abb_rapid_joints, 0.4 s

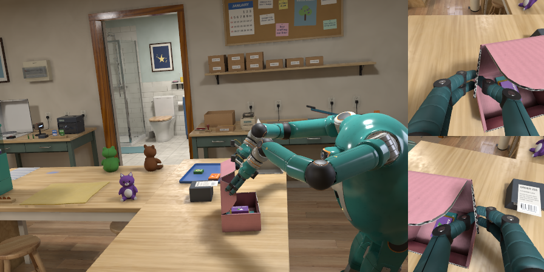R joints 78 48 -53 103 52 -76 141, 598 -83 185, 62 20 -75, 31 -95 0, 0, tips 0 -7 145, 12 6 145, -12 8 146. L joints 77 62 -56 110 56 -72 146, 584 167 186, 64 -13 -76, -19 -98 0, 0, tips 0 8 145, 12 -6 145, -12 -7 146. Torso joints 477. Base. Camera 479 1663 732, 13 -97 -21, -99 -11 -8
T_ROB_R: MoveAbsJ [78.0,48.0,-52.8,102.9,52.2,-75.9,140.6], vmax, fine, tool0;
T_ROB_R: g_MoveTo 0.0;
T_ROB_R: Set_thumb [0.0,-6.7,145.1];
T_ROB_R: Set_index [11.5,6.4,145.4];
T_ROB_R: Set_middle [-11.5,7.8,146.0];
T_ROB_L: MoveAbsJ [76.9,61.9,-55.8,110.4,55.7,-72.4,146.2], vmax, fine, tool0;
T_ROB_L: g_MoveTo 0.0;
T_ROB_L: Set_thumb [0.0,7.6,144.6];
T_ROB_L: Set_index [11.5,-5.5,145.3];
T_ROB_L: Set_middle [-11.5,-6.9,146.0];
Set_torso [477.4];
Set_base [0.0,0.0,0.0];

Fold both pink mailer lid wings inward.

T_ROB_R: MoveAbsJ [73.0,47.3,-48.2,104.8,50.3,-71.3,153.7], vmax, fine, tool0;
T_ROB_R: g_MoveTo 0.5;
T_ROB_R: Set_thumb [0.0,19.8,128.6];
T_ROB_R: Set_index [11.5,-12.5,135.3];
T_ROB_R: Set_middle [-11.5,-14.8,134.1];
T_ROB_L: MoveAbsJ [71.3,61.5,-50.6,112.2,53.4,-67.6,160.0], vmax, fine, tool0;
T_ROB_L: g_MoveTo 0.1;
T_ROB_L: Set_thumb [0.0,-18.3,128.7];
T_ROB_L: Set_index [11.5,12.5,135.3];
T_ROB_L: Set_middle [-11.5,15.3,132.9];
